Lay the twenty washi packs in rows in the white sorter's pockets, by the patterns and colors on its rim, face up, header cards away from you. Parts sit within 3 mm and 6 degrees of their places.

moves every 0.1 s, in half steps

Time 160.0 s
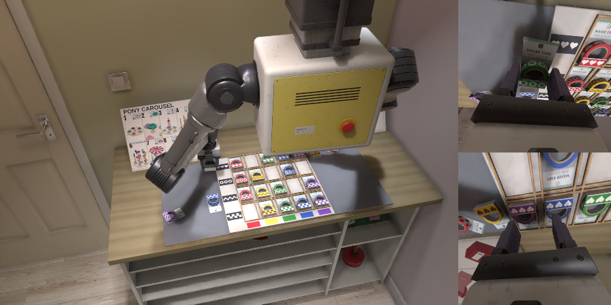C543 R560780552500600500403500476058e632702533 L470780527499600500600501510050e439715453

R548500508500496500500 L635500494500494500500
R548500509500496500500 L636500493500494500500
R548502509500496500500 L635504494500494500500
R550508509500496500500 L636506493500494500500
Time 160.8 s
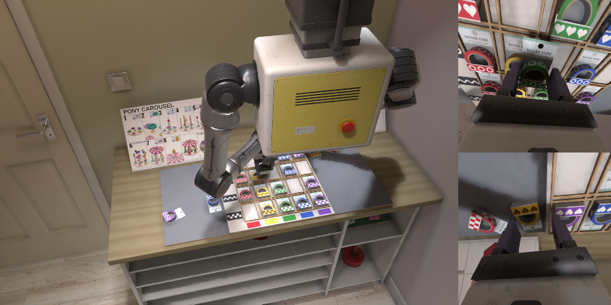C543 R580785555500600500405500470058e646698530 L527784524499600499598501518050e476730459

R522516502500498500500 L565514497
R513510501 L539508496502498499500
R504506500 L515502499
hold
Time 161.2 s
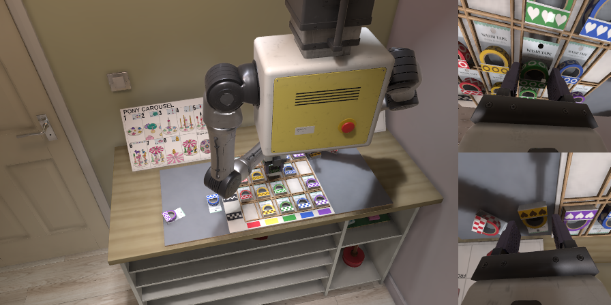C543 R583787556500600500405500470058e648698529 L534786524499600500598501520050e484730460

hold
hold
R498510501 L500510500
R498520501 L498520501
R500524500 L498524501
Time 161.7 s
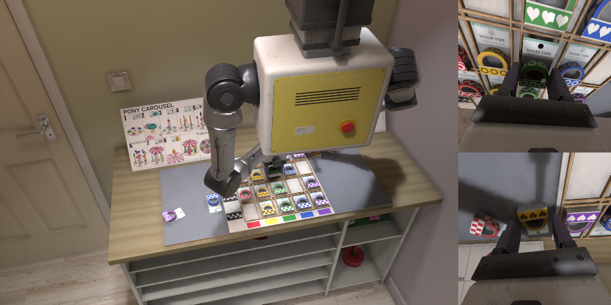C543 R583789556500600500405500470058e646699529 L534788524499600500598501520050e485730460

R500522500 L500522500
R501518502 L502516499
R500512500500500500492 L500510500498500501510
hold
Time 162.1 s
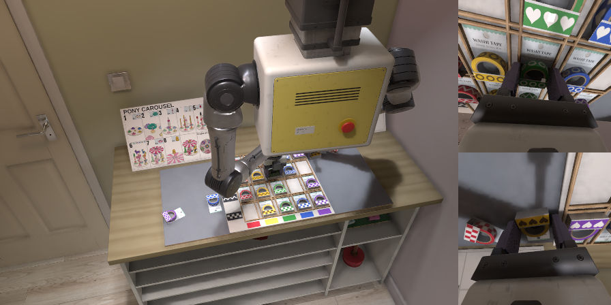C543 R583793556500600500405500470058e645701528 L534792524499600499598501520051e485731460

hold
hold
hold
hold
R500498500 L500498500
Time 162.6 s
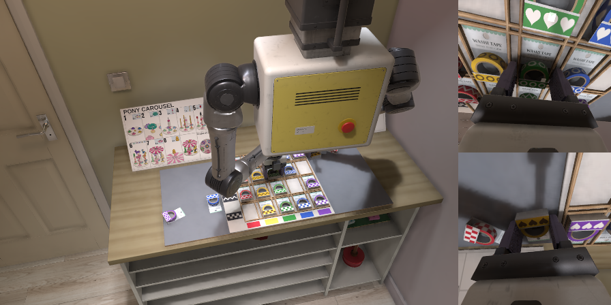C543 R583794556500600500405500470050e644701528 L534792524499600499598501520060e485731460

R500488500 L500488500
R498474501 L497476499
R496458501 L490462495
R491450499 L479454489
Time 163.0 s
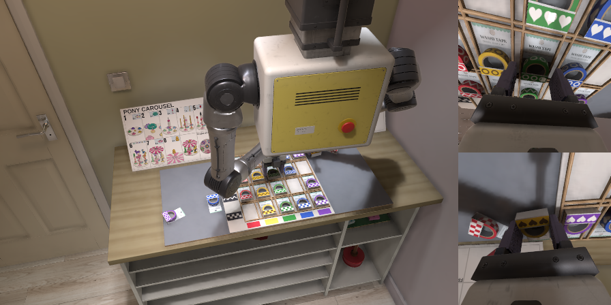C543 R583788556500600500405500470050e647699529 L533787523499600499598501520060e484730459

R473454495 L459460477
R450464491500502500500 L440474465500500500500
R420480486500504500500 L419486456e426486451
R400494480498504501500 L405496448500498500500e415478445
